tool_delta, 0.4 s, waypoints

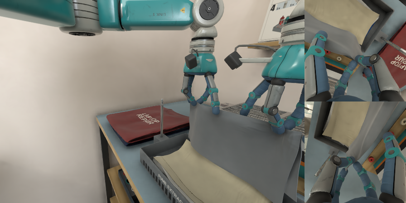R 217 101 213, 0 100 0, 97 0 24, 0, tips 0 -10 121, 75 0 122, 0 3 118, -33 0 123. L 124 102 372, 0 100 -1, -97 0 -25, 0, tips 0 9 121, 75 0 122, 0 -3 119, -36 0 123. Base. Head 39 15. Camera 271, 0 26 97, 100 0 0

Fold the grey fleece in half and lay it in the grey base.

R500497510t500519487i500500500m500477481r500500500 L501503510t500481487i501500500m500523481r499500500 B500500500
